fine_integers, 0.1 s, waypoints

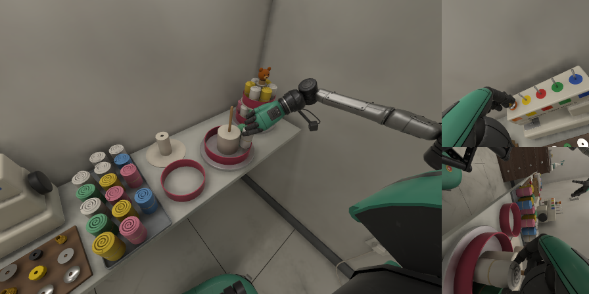R 513 -335 124, 57 27 -78, -38 92 3, 23, tips 15 20 124, 15 72 125, 6 43 69, -10 41 62, -21 40 55. L 352 418 340, 1 0 -100, -86 -51 -1, 96, tips 15 12 123, 21 -106 124, 4 -106 125, -13 -107 122, -28 -104 102. Base. Head -24 39. Camera 134 -35 513, 62 -32 -72, -40 -91 5
51292,-33500,12398,-4685,24264,2133,2293,1495,1998,12425,1465,7245,12493,640,4336,6934,-971,4108,6174,-2126,4027,5538,35244,41763,33966,-27299,15500,-186,9600,1506,1198,12309,2108,-10570,12422,398,-10624,12528,-1253,-10686,12156,-2814,-10442,10219,0,0,0,-4175,6806

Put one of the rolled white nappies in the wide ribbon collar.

51450,-33488,10537,-4758,24703,1743,811,1501,2343,12383,1495,6917,12446,637,4338,6927,-979,4124,6166,-2091,4027,5523,35237,41776,34016,-27256,15556,-231,9600,1506,1198,12309,2108,-10570,12422,398,-10624,12528,-1253,-10686,12156,-2814,-10442,10219,-3,-48,0,-4184,6803
